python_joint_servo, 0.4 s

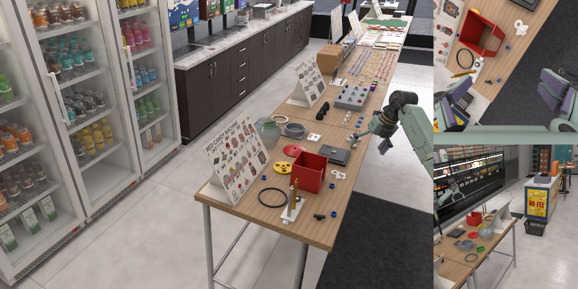R joints -37 120 58 91 70 103 12, 689 -161 279, 30 -14 -94, -94 -22 -26, 120. Torso joints 568. Base. Camera 1023 1030 998, 20 -83 -53, -98 -21 -3
arm.servo_j([-0.647, 2.088, 1.013, 1.586, 1.216, 1.793, 0.214])
arm.gripper.move(0.120)
torso.move(0.568)
base.move(0.000, 0.000, 0.000)

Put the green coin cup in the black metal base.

arm.servo_j([-0.381, 2.081, 1.097, 1.357, 1.421, 1.753, -0.250])
